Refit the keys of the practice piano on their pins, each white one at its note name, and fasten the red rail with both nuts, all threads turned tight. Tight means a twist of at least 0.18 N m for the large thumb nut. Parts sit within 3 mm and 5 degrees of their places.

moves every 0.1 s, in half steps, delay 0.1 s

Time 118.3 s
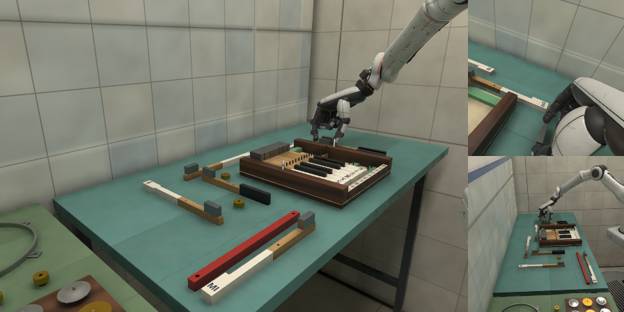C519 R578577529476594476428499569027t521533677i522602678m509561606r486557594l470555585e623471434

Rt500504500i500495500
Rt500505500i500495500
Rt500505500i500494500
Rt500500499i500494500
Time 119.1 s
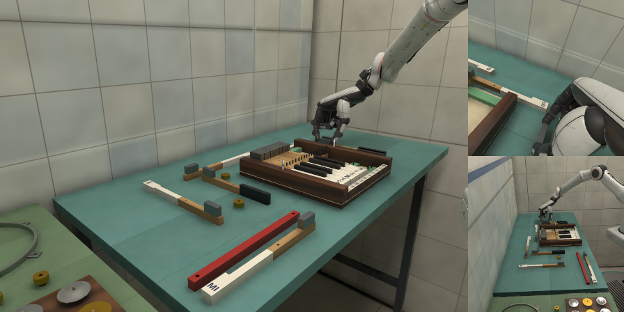C519 R578577529476594476428499569020t521537676i522595678m509562604r486557593l470555583e623471434

R498474496i500494499m500500495r500500496l501501496
R490446490t501506499m500500496r500500496
R474422478499500498500m500500496r500501496l500501497
R449412457m500501496r500501497l500501497
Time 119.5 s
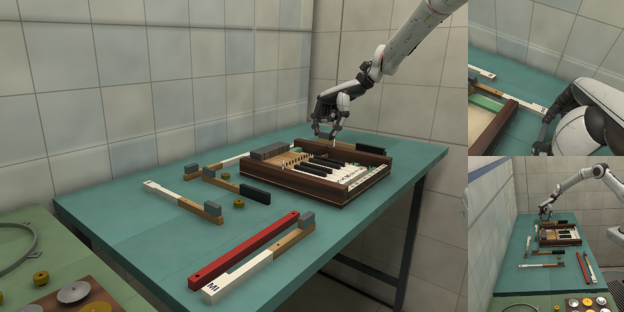C519 R576569527476594476428499570019t521539677i521596678m509562597r486557586l470557578e623467431

R424418437496500497500
R409444422m500501498r499502498
R404472418496500497500
R403496416495498496500
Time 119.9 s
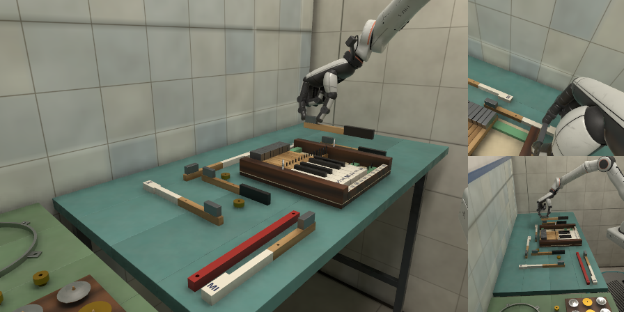C519 R559554513477594475429501570020t521538677i521596678m509563593r486559583l470558575e617454419

R409510422496498497500
R423528435
R448540456497500499500
R473536476
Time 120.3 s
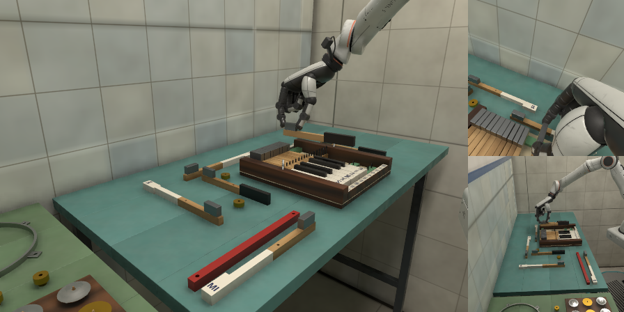C519 R541557498479594473428504570020t522538677i521596678m509563593r486560583l470558575e610449410

R491522491
hold
R501504497
hold
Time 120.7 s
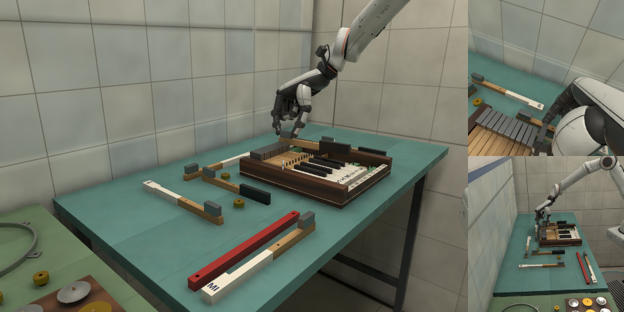C519 R539561496479594473428505570020t522538677i521596678m509563593r486560583l470558575e608449410

hold
R498502496
R496506493500498500500
R497506495
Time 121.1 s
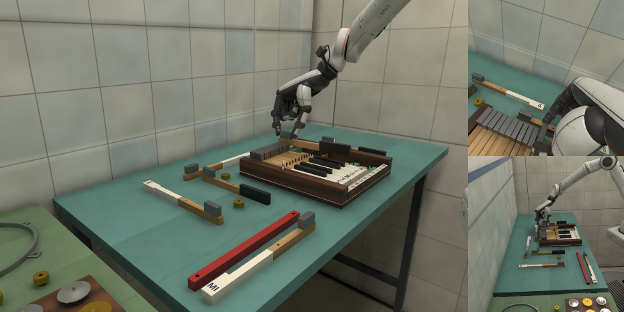C519 R539562496479594473428504569020t522538677i521596678m509563593r486560583l470558575e608449410

R499506498
R502510499
R502514499
R502514499
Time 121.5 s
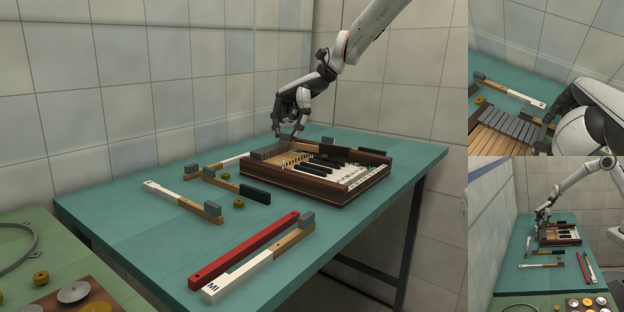C519 R539564495479594472428505569020t522538677i521596678m509563593r486560583l470558575e608450411

R500512500
R500508500
hold
hold
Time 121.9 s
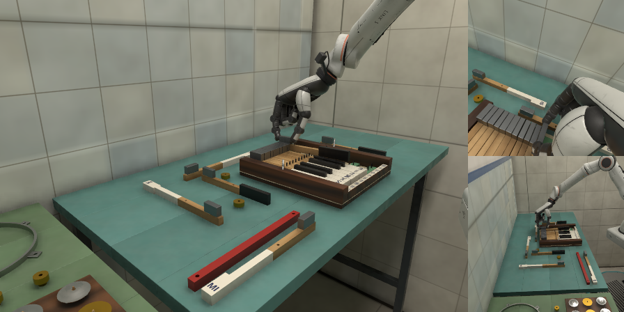C519 R539566495479594472428505569020t522538677i521596678m509563593r486560583l470558575e608451412

R501508497
R501514497502500499500
R501518497
R502516499501500502500t500506499
R502514499502500504500
